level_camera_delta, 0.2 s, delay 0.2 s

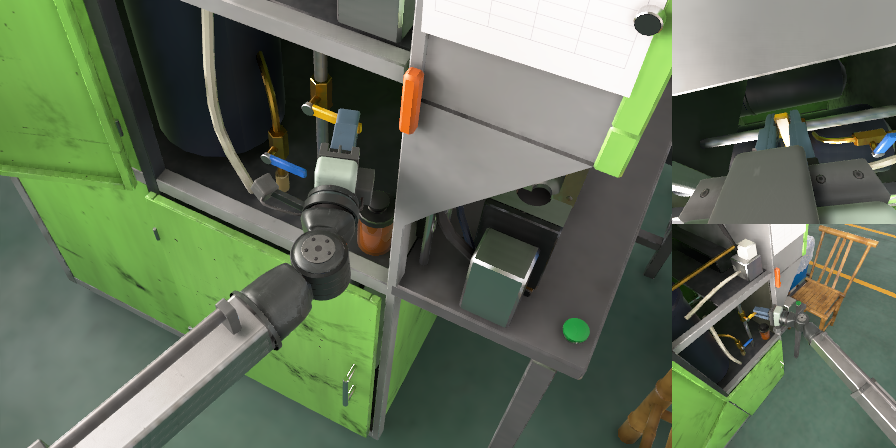R 12 756 682, 15 -2 99, -3 100 2, 17. Camera 1805, 0 82 57, 100 0 0

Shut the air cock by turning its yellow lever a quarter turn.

R500501500499500498519
